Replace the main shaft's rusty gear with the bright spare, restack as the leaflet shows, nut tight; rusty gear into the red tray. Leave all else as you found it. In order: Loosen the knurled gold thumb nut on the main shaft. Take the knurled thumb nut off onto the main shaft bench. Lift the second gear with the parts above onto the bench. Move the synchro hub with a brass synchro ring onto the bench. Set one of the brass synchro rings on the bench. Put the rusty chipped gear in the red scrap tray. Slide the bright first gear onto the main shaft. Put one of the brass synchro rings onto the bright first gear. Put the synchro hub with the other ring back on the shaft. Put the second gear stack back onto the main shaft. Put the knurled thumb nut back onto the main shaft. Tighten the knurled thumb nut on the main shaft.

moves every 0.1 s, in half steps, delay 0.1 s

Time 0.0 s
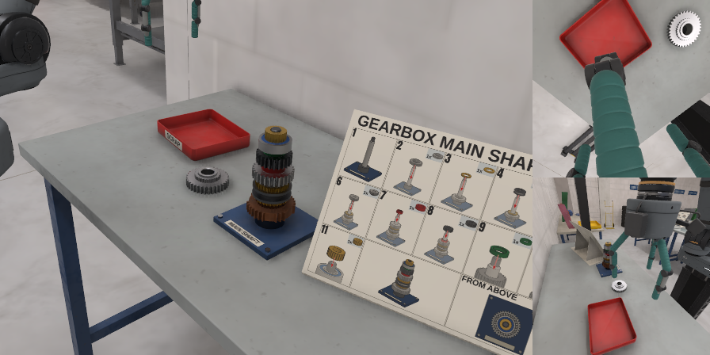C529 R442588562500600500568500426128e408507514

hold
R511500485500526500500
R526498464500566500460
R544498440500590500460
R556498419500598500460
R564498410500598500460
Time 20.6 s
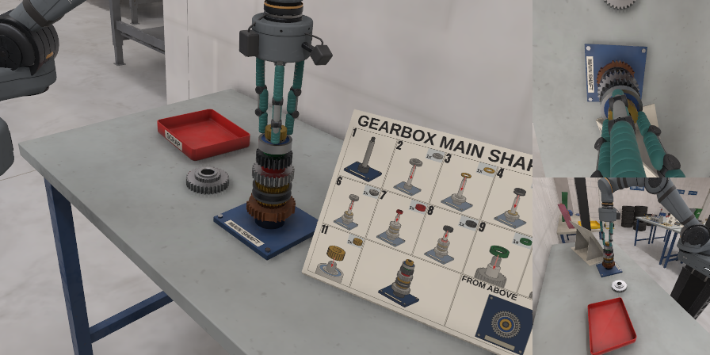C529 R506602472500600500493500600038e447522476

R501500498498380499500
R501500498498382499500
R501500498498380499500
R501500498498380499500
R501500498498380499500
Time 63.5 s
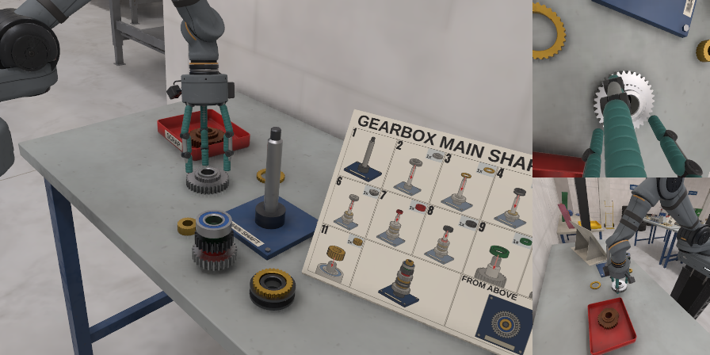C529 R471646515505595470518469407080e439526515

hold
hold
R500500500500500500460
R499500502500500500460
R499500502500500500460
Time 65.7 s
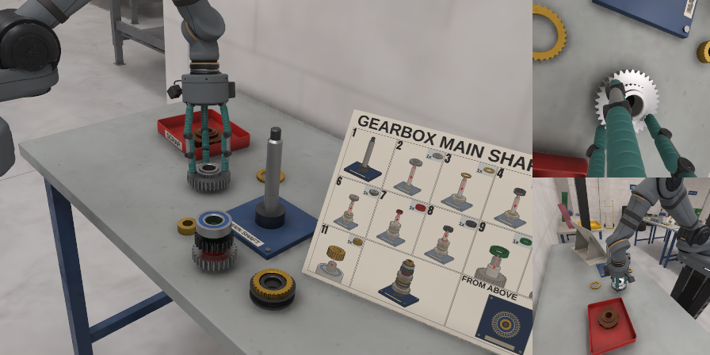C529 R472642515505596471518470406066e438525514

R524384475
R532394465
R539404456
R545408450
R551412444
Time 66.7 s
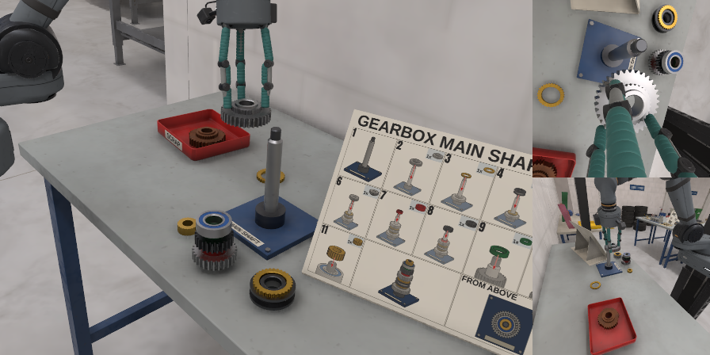C529 R493595491505596471519471406066e436510489

R554476439
R540498454
R519504479
R505496496
hold
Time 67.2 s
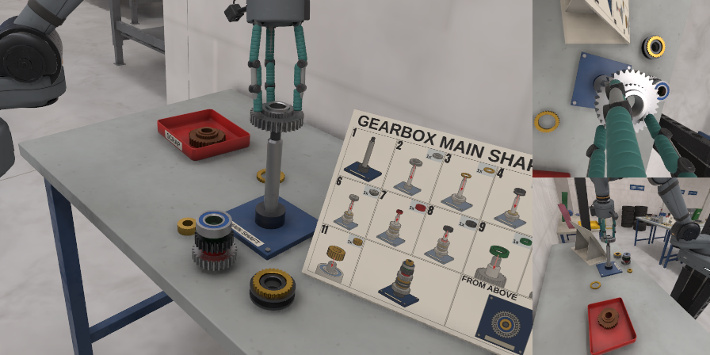C529 R506591476505596471518471406066e445514481

R497492501
hold
hold
hold
R495494501497500498500
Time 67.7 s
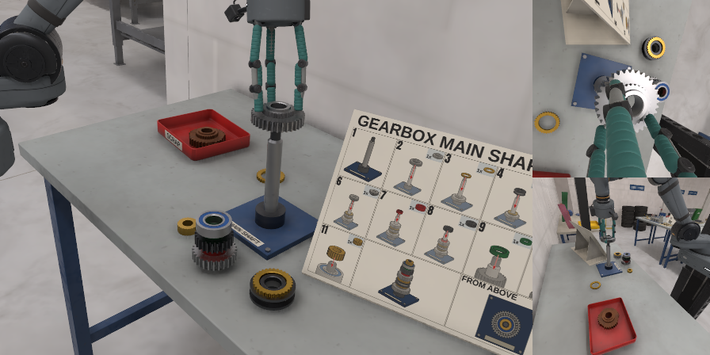C529 R506591477505596471518471406066e445514481

hold
hold
hold
hold
R499514497
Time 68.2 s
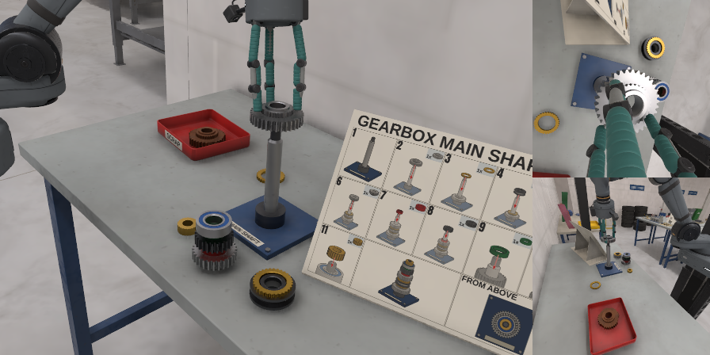C529 R505591477506595470518470406066e444514482

R499536497
R497548498
R497552501
R497566501
R500586496
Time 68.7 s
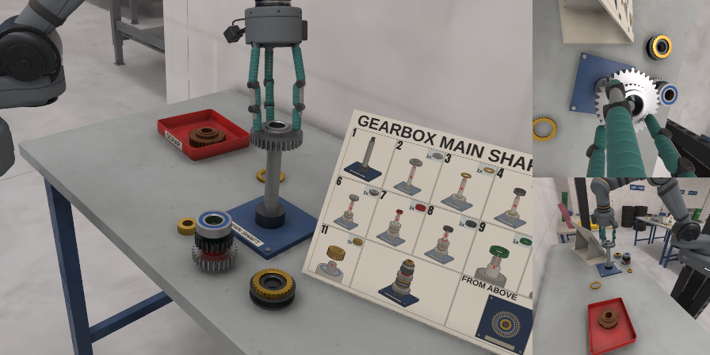C529 R505601477506596471518471406066e446515482

R502598497
R500600496
R500594496
R500584496
R500560496
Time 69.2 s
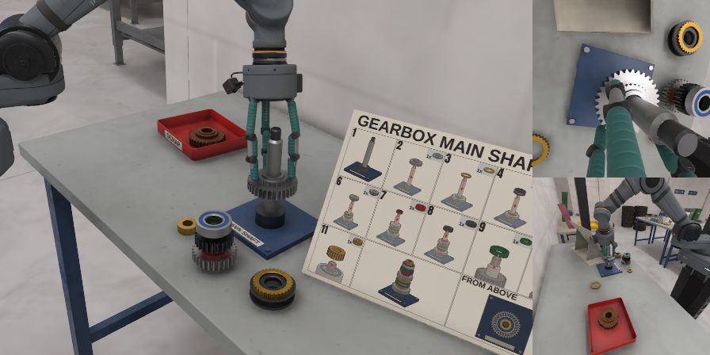C529 R505628477506595471518470406066e454524485

R500542496500500500515
R500518496
hold
hold
hold
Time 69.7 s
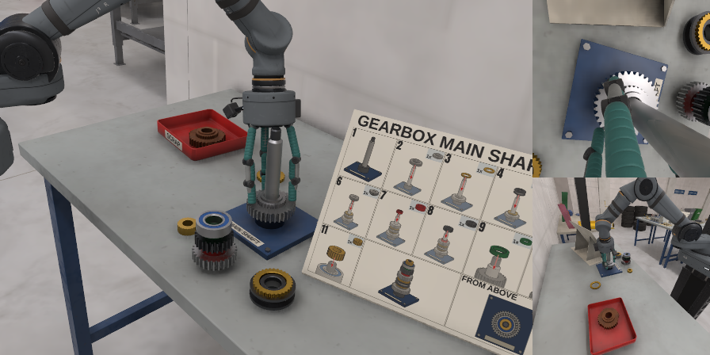C529 R505638476506596471518471406079e458529486

hold
hold
hold
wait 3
R502500501
R501500503
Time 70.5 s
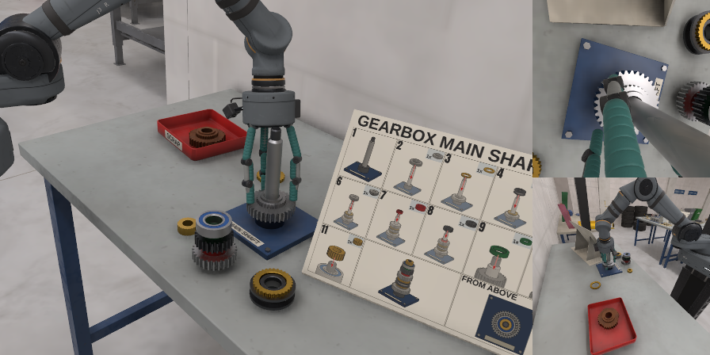C529 R505638476506595471518470406081e458529486

hold
hold
hold
R500472500500500500503
R500444500
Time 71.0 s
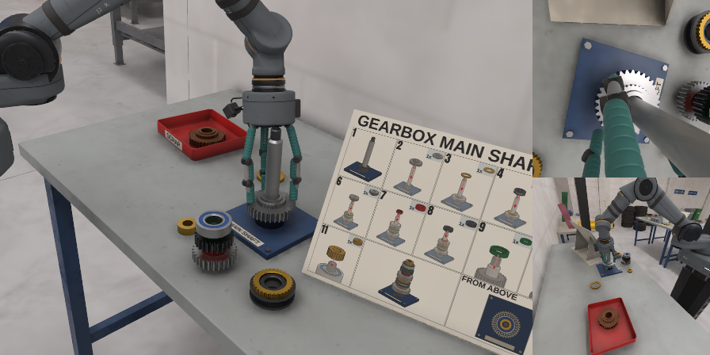C529 R505638477506595471518470406081e458529486

R498418499
R499402497
R499394497
R500394500
R500396500
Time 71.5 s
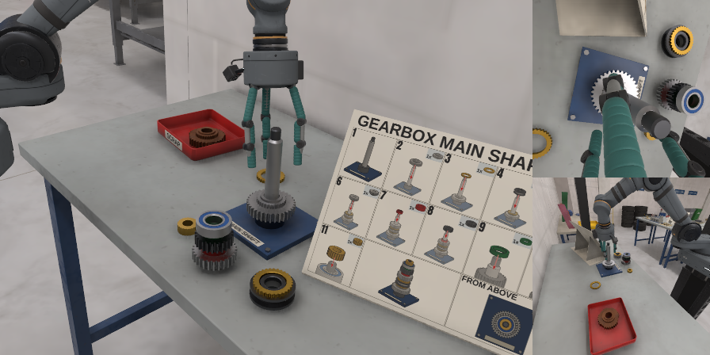C529 R505616477506596471518471406084e450519484

R499404502
R499436509502500501500
R501474522505500503500
R502522540510500503500
R503560559510500503500
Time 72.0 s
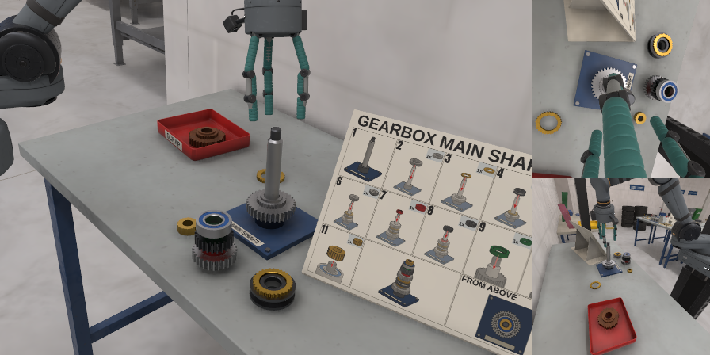C529 R505596479506596473519473406084e445515482

R502580568510500503500
R503582571512500503500
R504584569513500501500
R505584568513500501500
R502584568513500501500
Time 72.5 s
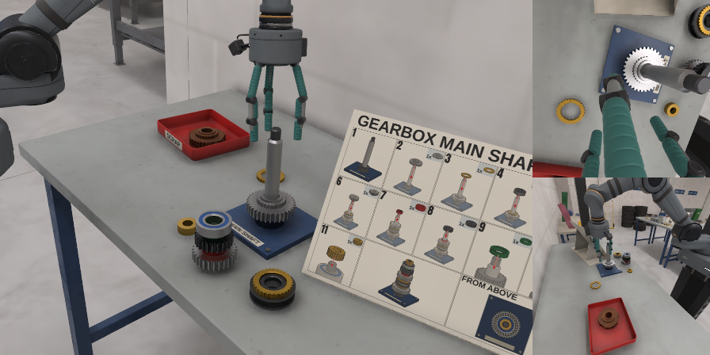C529 R506615496503598483519483403084e452523490

R504584569513500501500
R504584569513500501500
R504582569513500501500
R503570559514500499500
R503554546514500499500
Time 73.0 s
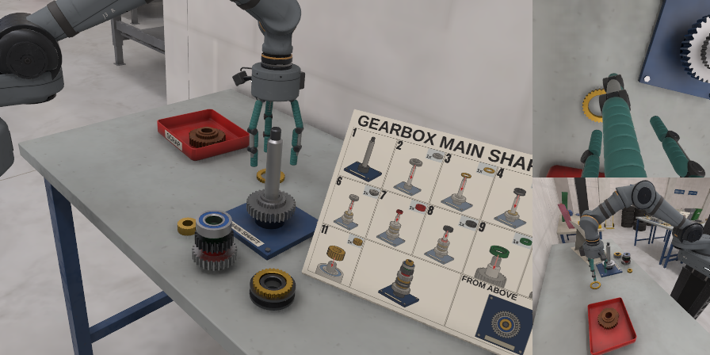C529 R507638514500600493519493402084e458537498

R502528524
R502508508504498500500
hold
hold
R502514501
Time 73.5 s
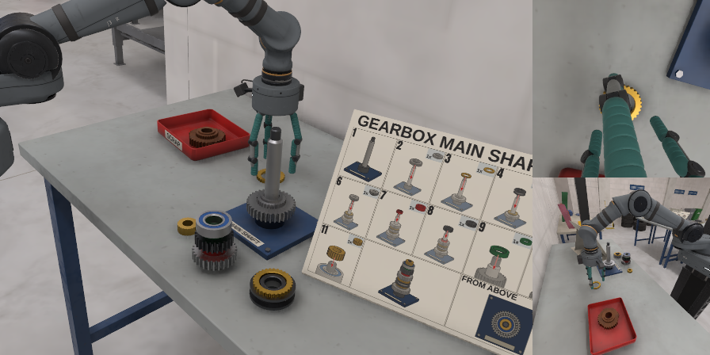C529 R507646521500600500519500402084e460542500

R502526501501500498490
R502528501
R500522500
hold
hold
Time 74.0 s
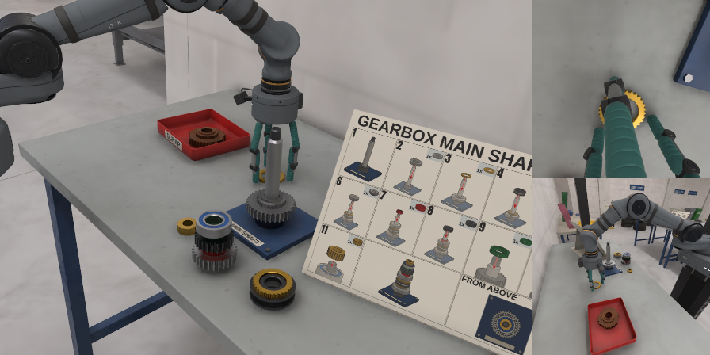C529 R507651521500600500519500402074e461545500

hold
R500500500500500500460
R500500500500500500460
R500500500500500500460
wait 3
R501500498500500500460
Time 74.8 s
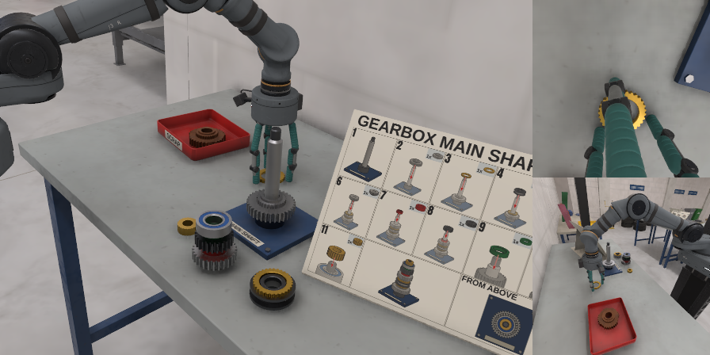C529 R507651521500600500519500402070e461545500

R501500498500500500460
R500500500500500500490
R500500500500500500490
R500500500500500500490
hold
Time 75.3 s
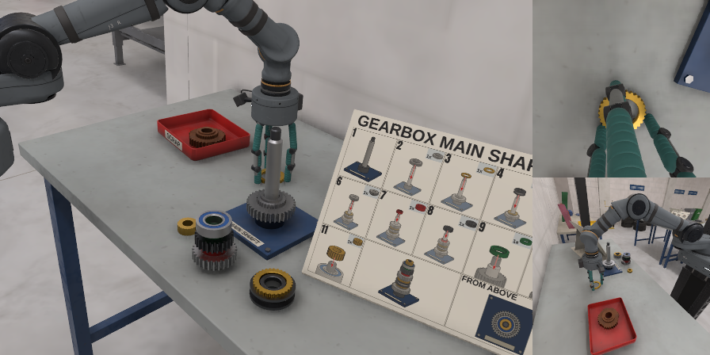C529 R507651521500600500519500402064e461545500

hold
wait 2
R500476500
R499446497
R499418490
R499404478
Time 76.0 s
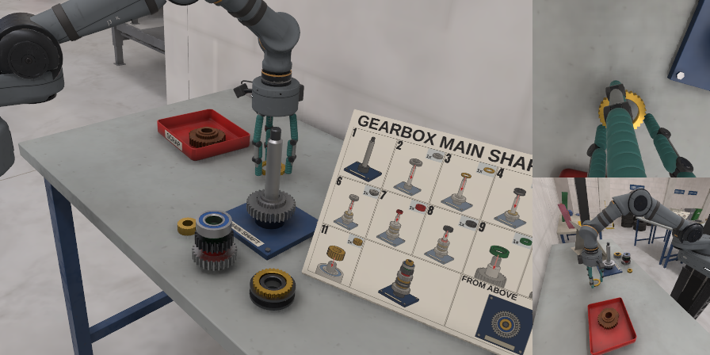C529 R507644520501600500520500402063e460542500

R498400467
R498406455
R499412446
R498416436
R497422429
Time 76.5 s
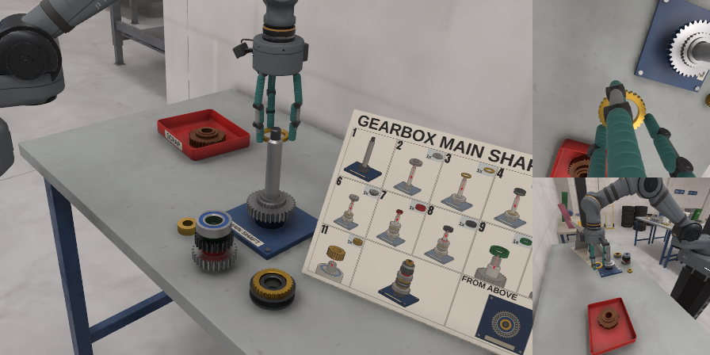C529 R507618509501600501520500402063e454526491

R498426423
R499432418
R500438412
R499448407
R499456407
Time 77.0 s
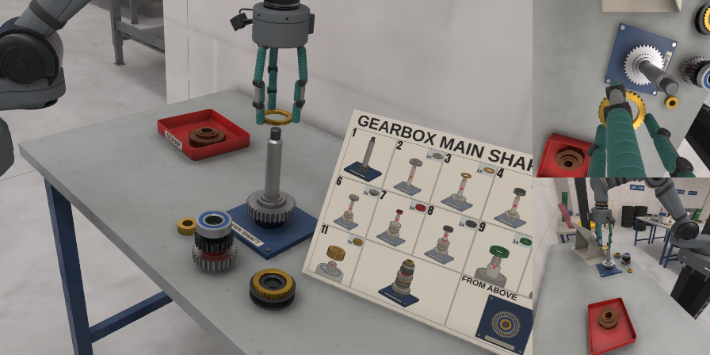C529 R507599488501600501520500402063e449516477

R498476420
R500492440
R500500468
hold
hold
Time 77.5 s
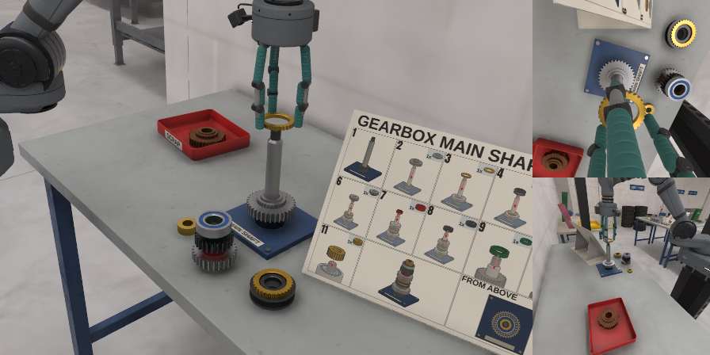C529 R506595472500600501520501402063e448513466

R499500502
R500504500
R500524500
R500548500
R501574503
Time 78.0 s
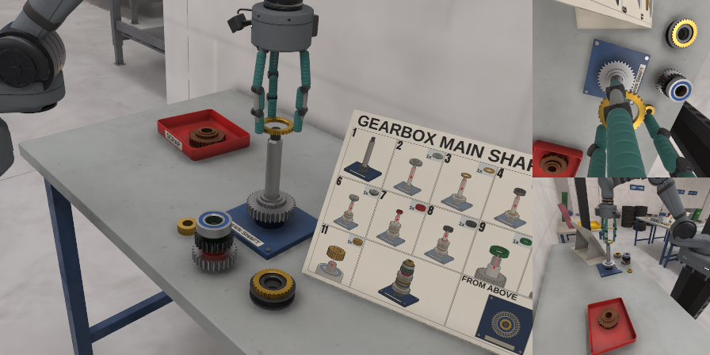C529 R506599472500600500519500402063e448513467

R502590501
R500598500
R500598500
R500588500
R501576498
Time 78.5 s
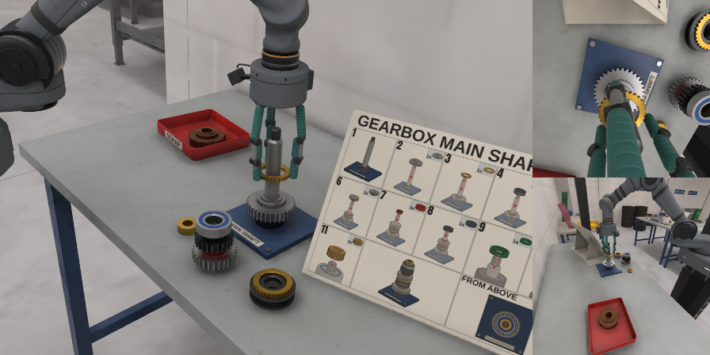C529 R506624472500600500519500402063e454519468

R500556500
R500534500500500500515
R500516500
hold
hold
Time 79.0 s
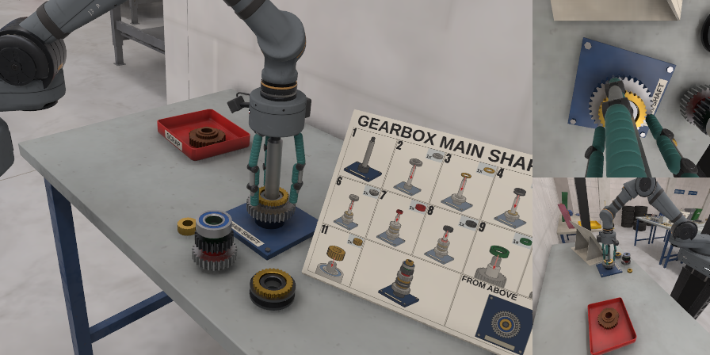C529 R506635472500600500519500402075e459525469

hold
hold
R500474500500500500515
R500446500
R500420500
R497406501
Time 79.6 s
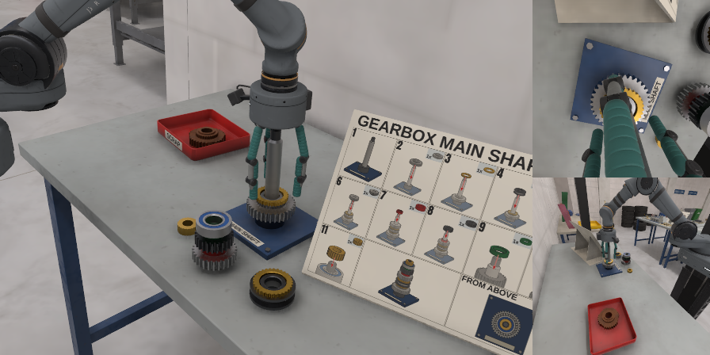C529 R506629472500600500519500402083e457522469

R500396500
R498396499
R499398497
R501406491
R499436465
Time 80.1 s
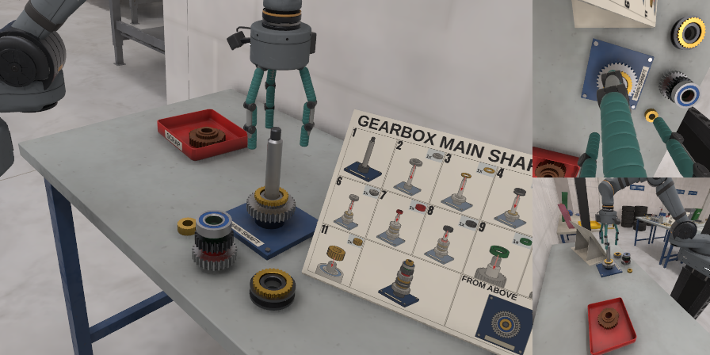C529 R506602472501600500519500402093e448514467

R499476437
R502516416
R504544410
R502560416
R500566419
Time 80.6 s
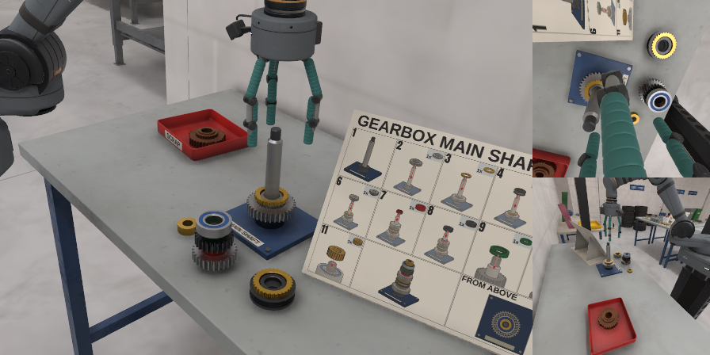C529 R506598456500600500519500402094e448513458

R501570422
R502572425
R503576428
R502578432
R500582436
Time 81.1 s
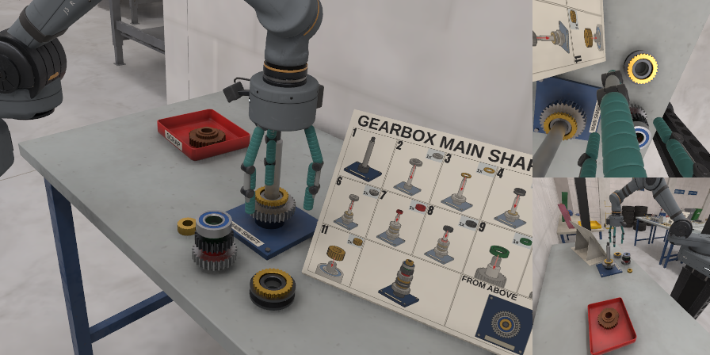C529 R507617435499600501519501402094e454519446

R501582443
R502574460
R502560476
R501534491
hold
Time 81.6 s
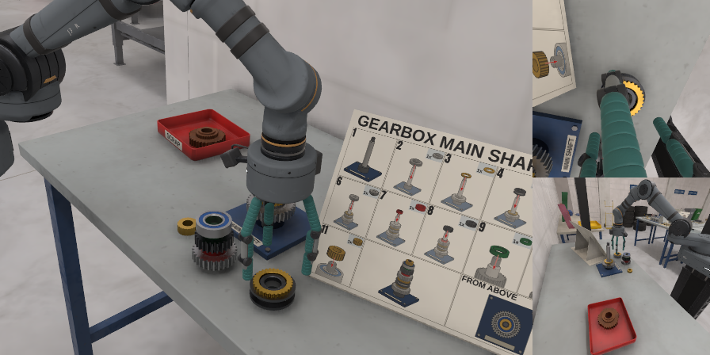C529 R507638422499600501519501402094e461529436

hold
hold
R501526498
R502552497500500500490
R502556497
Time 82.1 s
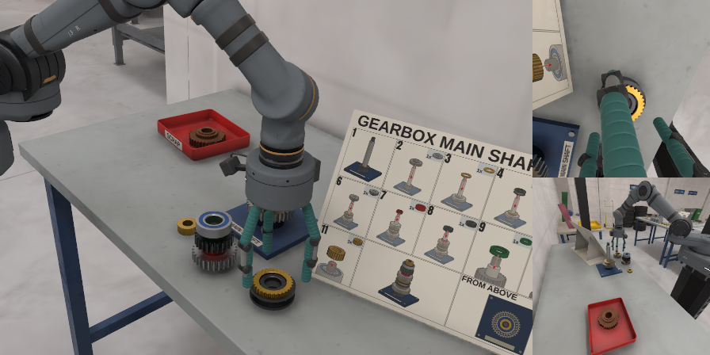C529 R506641422500600500519500402093e462531436

R503544499
R500524500498500499500
R500506500
hold
R500498500500500500460
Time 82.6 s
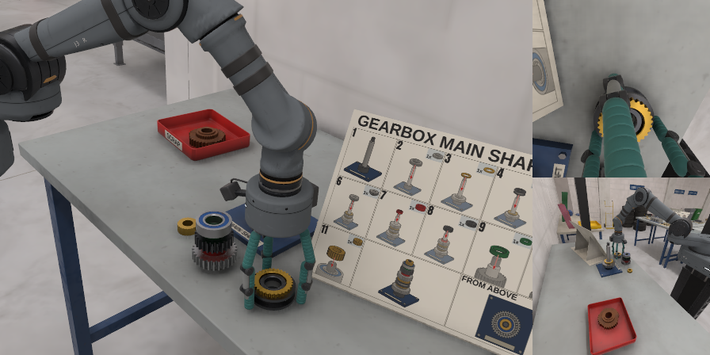C529 R507651421500600500519500402084e466536435

R500500500500500500460
R500500500500500500460
R500500500500500500460
R500500500500500500490
R500500500500500500490
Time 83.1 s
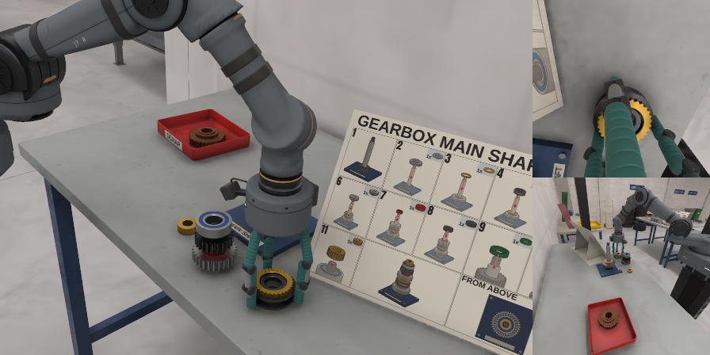C529 R507651421500600500519500402075e466536435

R500500500500500500490
hold
hold
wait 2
R500472500
R500440504
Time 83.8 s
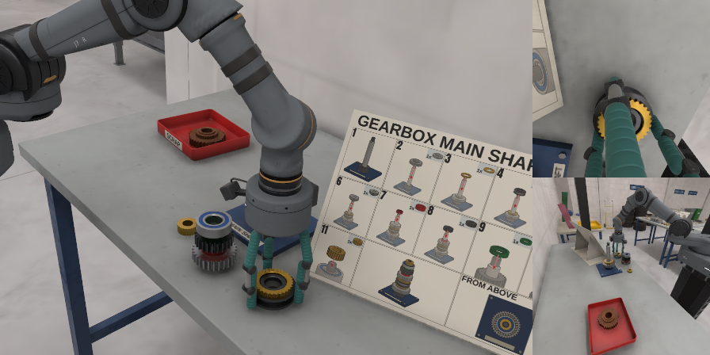C529 R507651421500600500519500402074e466536435

R502408513
R498390524
R499388538
R499396550
R499404562
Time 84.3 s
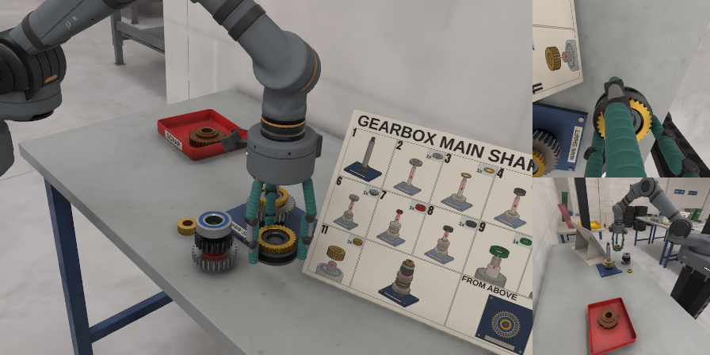C529 R507628426500600500519500402074e458523440

R498406571
R498412580
R498420584
R499426590
R499434594
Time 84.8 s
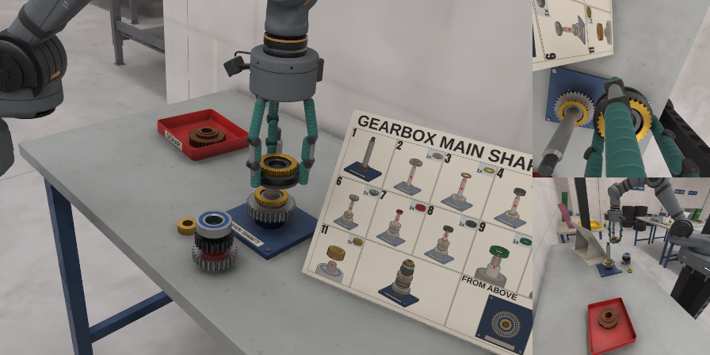C529 R506605445500600500519500402074e450514452

R498444598
R498458598
R499482578
R498504552
R500508521
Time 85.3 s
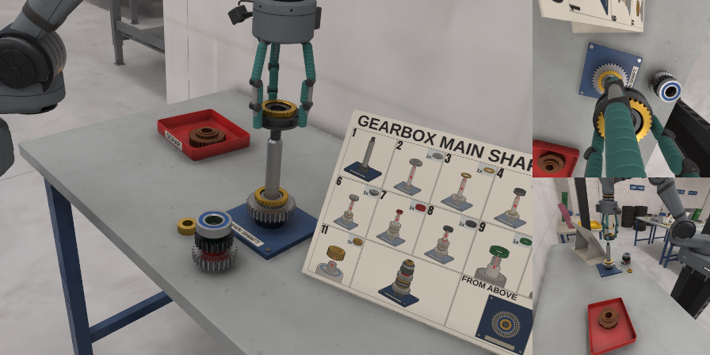C529 R506593470500600499519499402074e448513465

R500500504503500499500
hold
hold
R498518499
R498540499
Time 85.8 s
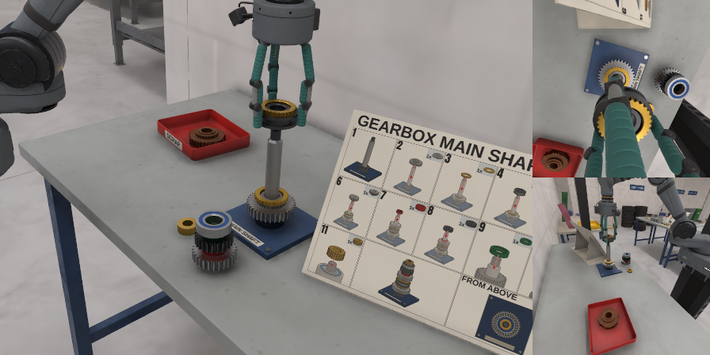C529 R506595472500600500519500402074e448513467

R498554499
R498560499
R498576499
R499596497
R500600500
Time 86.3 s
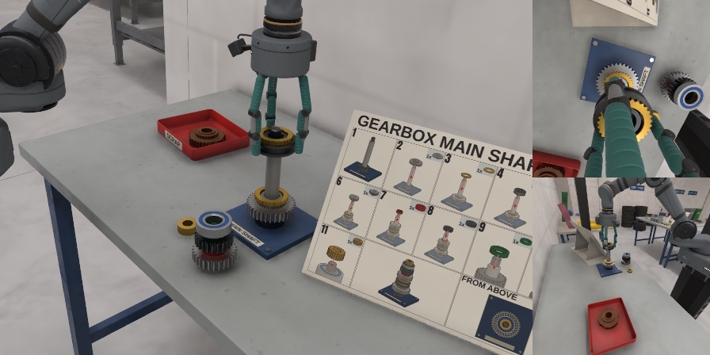C529 R506611472500600500519500402074e451516468

R500590500
R498564499
R499540497498500499515
R498518499
R497504501500500500500
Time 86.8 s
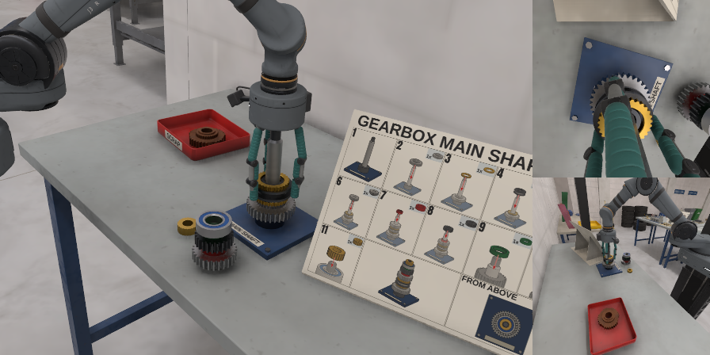C529 R506632472500600500519500402076e458524469

hold
hold
hold
R500474500500500500509
R500446500
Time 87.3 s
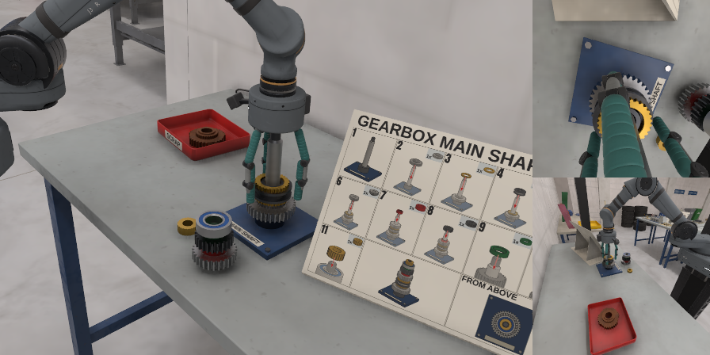C529 R506633472500600500519500402089e458524469

R498420499
R498406499
R500398500
R498400499
R498412499
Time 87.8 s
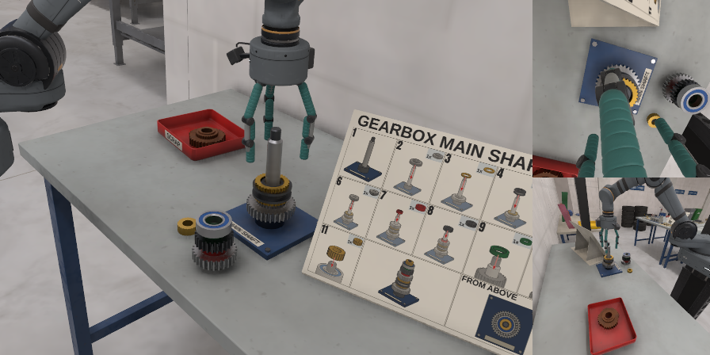C529 R506609472501600500519500402098e451516468

R496432495
R483474478
R467514458
R455542442
R449556436
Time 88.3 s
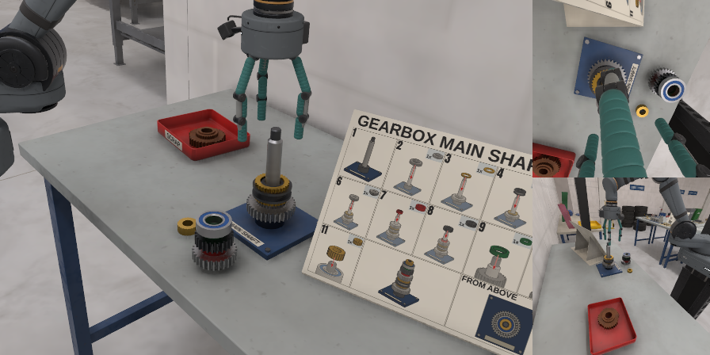C529 R501600466500600500519500402098e445511465

R448562438
R447564439
R448564438
R450562439
R457552447
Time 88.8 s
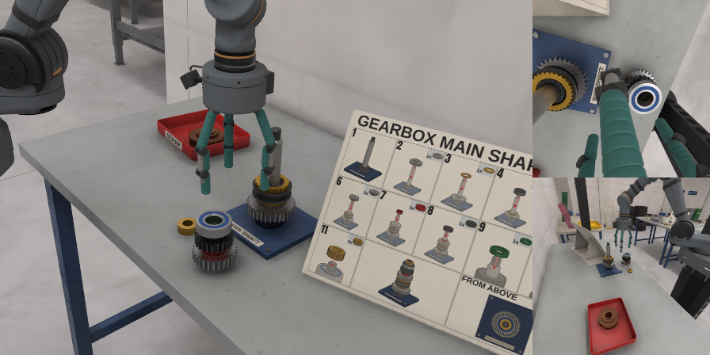C529 R487618449500600500519500402098e440508457

R464540458
R481522477
R493506492
hold
hold
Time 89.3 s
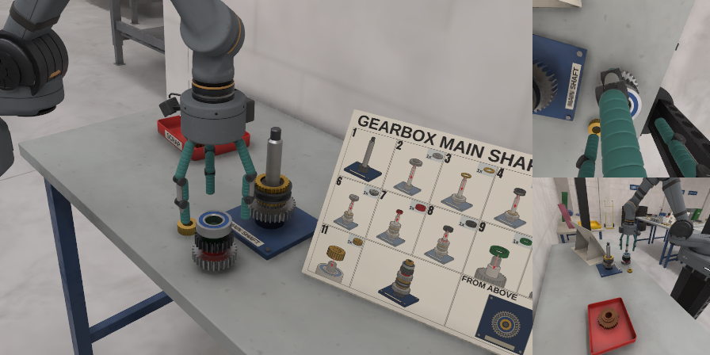C529 R481625442500600500519500402098e440508451

R500518500
R500540500
R502564501
R502576501
R500576500
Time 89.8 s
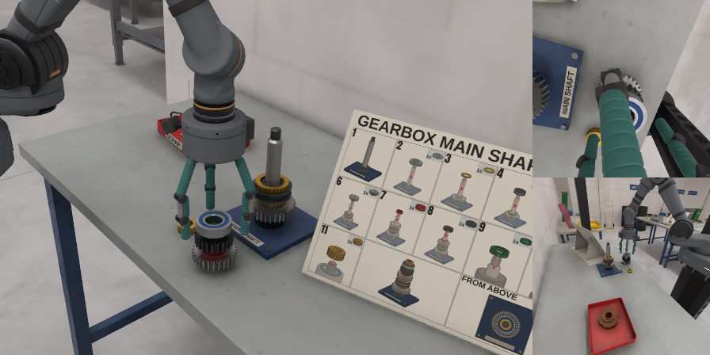C529 R481635442500600500519500402098e446512450

R500570500501500498490
R500552500
R500532500
R500514500
hold
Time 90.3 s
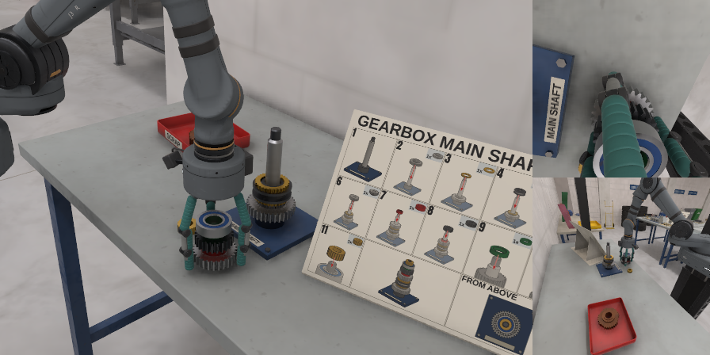C529 R481649442500600500519500402088e456521448

hold
R500498500500500500460
R500500500500500500460
R500500500500500500460
R499500502499500502460
R497500501499500502490
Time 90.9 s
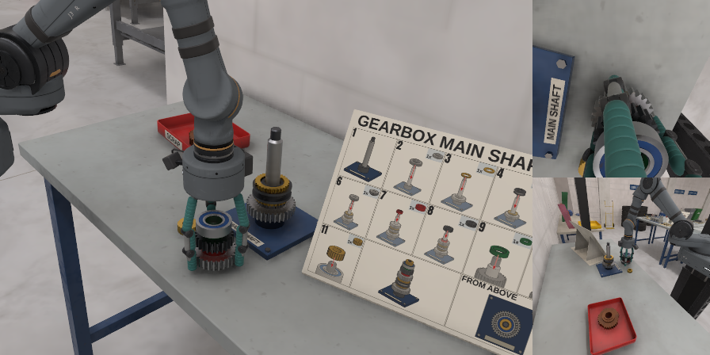C529 R481649442501600500519500402079e456522448

R497500501500500500490
R497500501500500500490
hold
hold
hold
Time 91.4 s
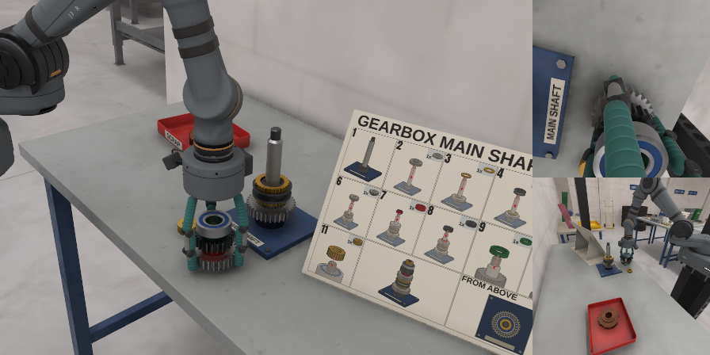C529 R481649442501600500519500402078e456522448

hold
R499476502
R499448502
R505414503
R505386507
R511380513
